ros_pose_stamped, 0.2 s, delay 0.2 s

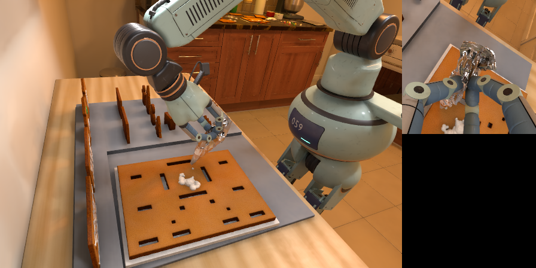R 473 82 133, -64 -3 -77, -4 100 0, 3, tips 0 -15 146, 8 1 146, -1 6 145. Base. Camera 706 514 447, -36 -75 -55, -92 37 10
pose: {position: {x: 0.4726, y: 0.0820, z: 0.1330}, orientation: {x: 0.018, y: -0.941, z: 0.008, w: 0.339}}
gripper: {position: 0.0035}
thumb: {thumb_x: 0.0000, thumb_y: -0.0154, thumb_z: 0.1465}
index: {index_x: 0.0080, index_y: 0.0006, index_z: 0.1461}
middle: {middle_x: -0.0014, middle_y: 0.0057, middle_z: 0.1453}
base: {forward: 0.0000, left: 0.0000, turn_left: 0.000}

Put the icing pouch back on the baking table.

pose: {position: {x: 0.4825, y: 0.0628, z: 0.1337}, orientation: {x: 0.018, y: -0.941, z: 0.009, w: 0.339}}
gripper: {position: 0.0000}
thumb: {thumb_x: 0.0000, thumb_y: -0.0061, thumb_z: 0.1423}
index: {index_x: -0.0052, index_y: -0.0034, index_z: 0.1390}
middle: {middle_x: 0.0070, middle_y: -0.0043, middle_z: 0.1387}
base: {forward: -0.0001, left: 0.0000, turn_left: 0.000}
